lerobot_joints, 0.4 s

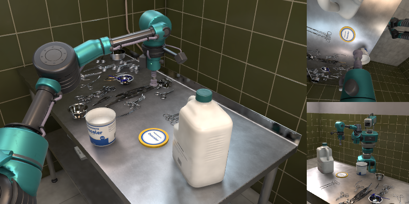R joints 130 -4 97 63 64 98 45, 512 -387 279, 0 0 -100, -97 24 0, 40. Torso joints 471. Camera -261 -491 672, 86 12 -50, 13 -99 0
{"j1.pos": 130.0, "j2.pos": -4.3, "j3.pos": 97.1, "j4.pos": 63.0, "j5.pos": 64.2, "j6.pos": 97.8, "j7.pos": 45.0, "grip.pos": 100, "t1.pos": 471.4}

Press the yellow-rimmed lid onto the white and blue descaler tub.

{"j1.pos": 125.3, "j2.pos": -5.4, "j3.pos": 103.8, "j4.pos": 62.0, "j5.pos": 65.7, "j6.pos": 90.3, "j7.pos": 16.2, "grip.pos": 100, "t1.pos": 471.3}
